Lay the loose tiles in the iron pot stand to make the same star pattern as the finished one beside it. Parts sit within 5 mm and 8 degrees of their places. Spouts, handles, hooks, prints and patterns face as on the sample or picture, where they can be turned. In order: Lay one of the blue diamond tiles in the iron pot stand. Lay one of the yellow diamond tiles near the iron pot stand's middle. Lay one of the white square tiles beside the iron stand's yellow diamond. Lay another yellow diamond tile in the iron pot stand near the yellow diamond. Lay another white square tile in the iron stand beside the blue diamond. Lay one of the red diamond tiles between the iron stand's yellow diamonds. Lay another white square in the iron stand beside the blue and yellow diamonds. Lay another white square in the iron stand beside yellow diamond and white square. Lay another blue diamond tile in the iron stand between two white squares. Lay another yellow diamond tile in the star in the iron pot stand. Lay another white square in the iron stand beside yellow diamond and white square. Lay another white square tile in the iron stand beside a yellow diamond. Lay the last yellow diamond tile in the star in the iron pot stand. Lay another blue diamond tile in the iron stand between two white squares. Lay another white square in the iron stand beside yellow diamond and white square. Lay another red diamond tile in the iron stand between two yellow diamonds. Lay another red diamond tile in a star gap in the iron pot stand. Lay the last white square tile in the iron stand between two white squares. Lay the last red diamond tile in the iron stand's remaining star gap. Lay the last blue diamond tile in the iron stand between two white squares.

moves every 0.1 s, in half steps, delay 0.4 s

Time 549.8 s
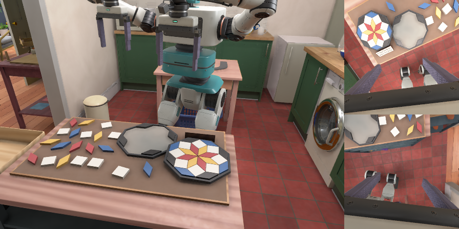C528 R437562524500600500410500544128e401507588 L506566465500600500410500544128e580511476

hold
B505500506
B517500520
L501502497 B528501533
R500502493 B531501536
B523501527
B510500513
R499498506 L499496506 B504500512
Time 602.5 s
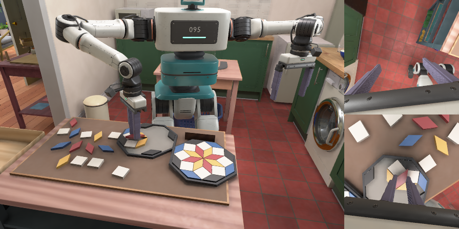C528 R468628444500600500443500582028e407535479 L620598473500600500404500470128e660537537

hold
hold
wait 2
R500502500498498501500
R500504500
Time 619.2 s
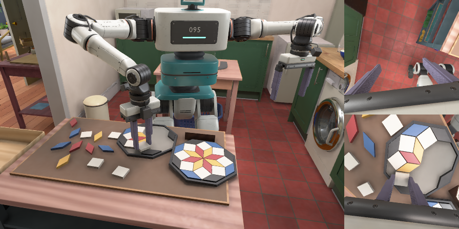C528 R476629429500600500581500558041e419534469 L620598473500600500404500471128e660537537

R500508500
R499508498
R499506498
R500504500500500500510
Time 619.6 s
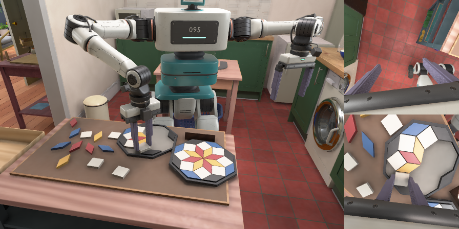C528 R476630429500600500581500558041e419534469 L620598473500600500404500470128e660537537

R500502500500500500506
R500500500
hold
hold
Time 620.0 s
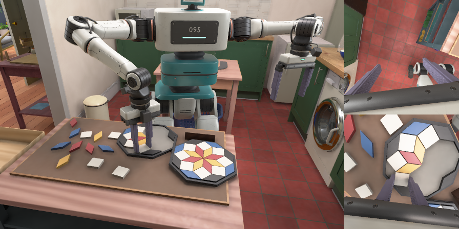C528 R476632428500600500581500558041e420535469 L620598473500600500404500470128e660537537

hold
hold
hold
R500490500
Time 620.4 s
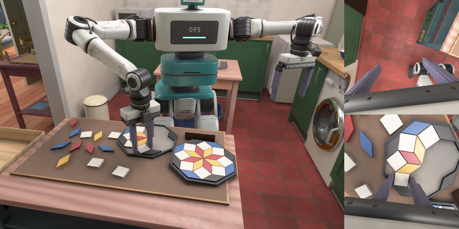C528 R476632429500600500581500558047e420535469 L620598473500600500404500470128e660537537

R497480499499500498491
R484474501
R466474502500498500500
R434482503500494500500
R405494502500492500500
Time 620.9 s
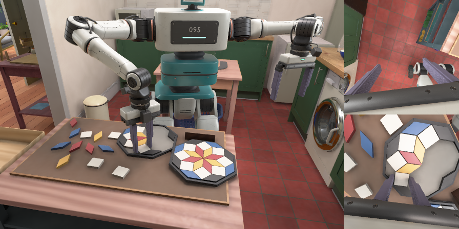C528 R476630428500600500581500558038e419534470 L620598473500600500404500470128e660537537

R391506506503492501500
R395512506501492502500e451506551
R418514504500494500500
R443510500500496500500
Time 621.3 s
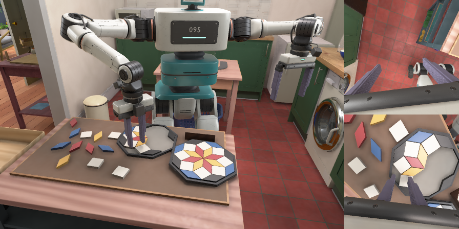C528 R465626429501600499580500560038e409534478 L620598473499600500404499471128e660537537

R466508502501496502500
R484504501
R493502500
hold
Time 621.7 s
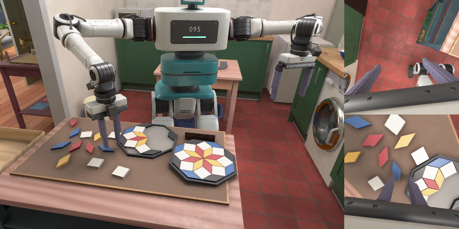C528 R445628430501600500577499564038e401536487 L620598473500600500404499470128e660537537

hold
hold
R501510502
R501518502
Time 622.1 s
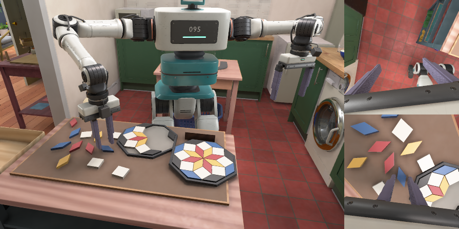C528 R441629430500600500575500566038e400536488 L620598473500600500404500470128e660537537

R500520500
R500514500
R500506500
R500502500
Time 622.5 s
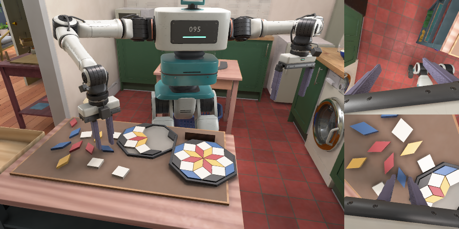C528 R441631430500600500576500566038e400537487 L620598473500600500404500470128e660537537

R500500500500500500485
hold
hold
hold
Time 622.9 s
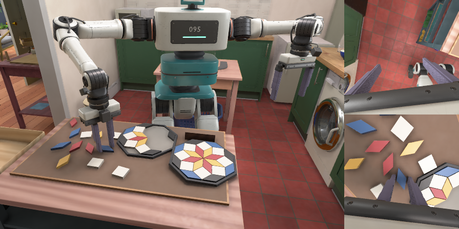C528 R441633430500600500576500566038e401537487 L620598473500600500404500471128e660537537

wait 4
R500490500
R502478499
R512472497500502500500
R526472496500504500500
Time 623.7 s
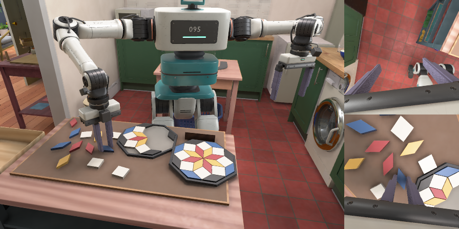C528 R441633430500600500576500566028e401537487 L620598473500600500404500470128e660537537

R548480494500506500500
R569490490500506500500
R577502488500508500500e545490451
R573508488500508500500e544488457
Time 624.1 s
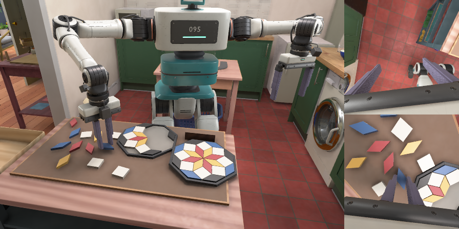C528 R443628430500600500576500565028e401536486 L620598473500600500404500470128e660537537

R559508492499506498500e536498466
R542508495499504498500
R526506496
R512502497500502500500
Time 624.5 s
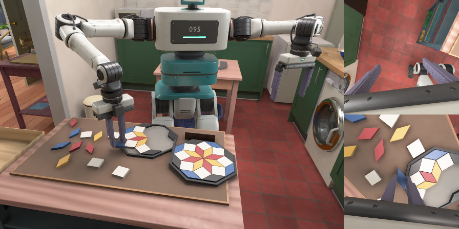C528 R458627427500600500580500561028e410534477 L620598473500600500404500470128e660537537

hold
hold
R500500500
hold
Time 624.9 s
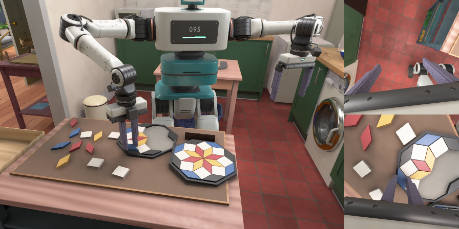C528 R466628426500600500581500558028e414534473 L620598473500600500404500471128e660537537

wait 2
R498502501
R498504501
R500506500
R500506500
R500506500
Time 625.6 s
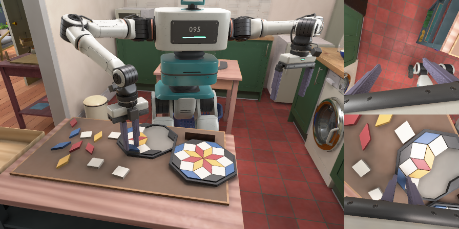C528 R466628426500600500581500558028e414534473 L620598473500600500404500470128e660537537

R500506500
R500504500
R500504500
R500502500500500500510
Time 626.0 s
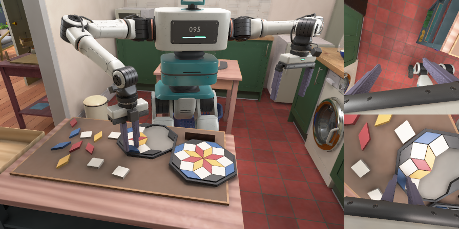C528 R466630426500600500581500558028e414535473 L620598473500600500404500470128e660537537

R500502500500500500506
hold
hold
hold
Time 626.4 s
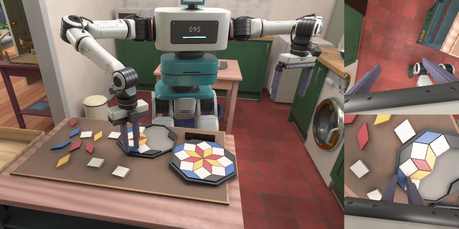C528 R466631426500600500581500558028e414535473 L620598473500600500404500470128e660537537

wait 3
R500490500
R497482499500500500504
R489478497500504500500
R475478494500508500500
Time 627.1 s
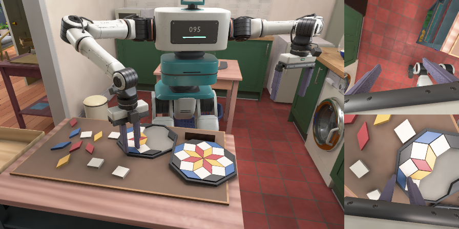C528 R466631426500600500581500558034e414535473 L620598473500600500404500470128e660537537

R452482487500512500500
R429488480500518500500
R414494475500520500500
R407498475500520500500
